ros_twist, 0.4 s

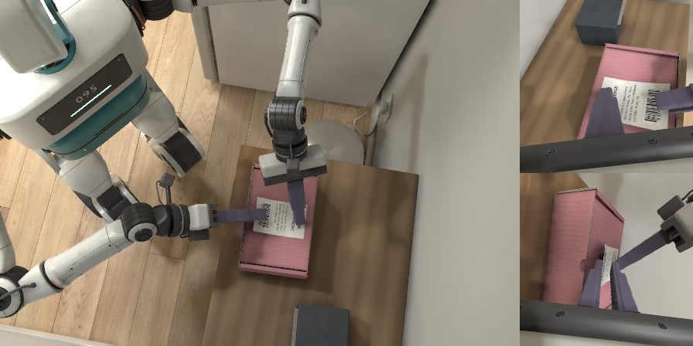R 520 109 108, 49 75 -44, 35 29 89, 14. L 584 173 102, 56 -32 -76, -50 -87 0, 0. Base. Camera 678 -36 1262, -19 18 -97, 67 74 1

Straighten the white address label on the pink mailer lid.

right_twist: {linear: {x: -0.007, y: -0.006, z: 0.000}, angular: {x: 0.00, y: 0.00, z: 0.00}}
right_gripper: {position: 0.014}
left_twist: {linear: {x: 0.000, y: 0.000, z: 0.000}, angular: {x: 0.00, y: 0.00, z: 0.00}}
left_gripper: {position: 0.000}
cmd_vel: {linear: {x: 0.000, y: 0.000}, angular: {z: 0.000}}
